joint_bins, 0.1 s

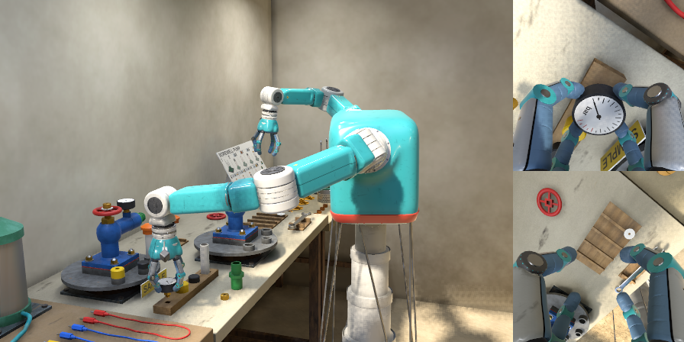R joints 73 95 -56 122 -78 88 69, 387 -378 274, 14 1 -99, -91 39 -12, 65, tips 0 -39 123, 38 0 123, 0 40 124, -39 0 123. L joints 56 64 -57 68 -96 82 76, 526 474 68, 0 -1 -100, 47 88 -1, 45, tips 0 29 122, 29 0 122, 0 -29 122, -30 0 122. Torso joints 451. Base. Camera 101 1750 605, 15 -97 -19, -99 -15 -2

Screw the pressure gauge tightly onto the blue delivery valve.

128 128 128 128 128 128 128 132 128 128 128 128 128 128 128 128 128 128 128 128 129 129 128 134 128 130 133 61 128 128 128 128 128 128 128 128 128 128 128 128 128 128 128 128
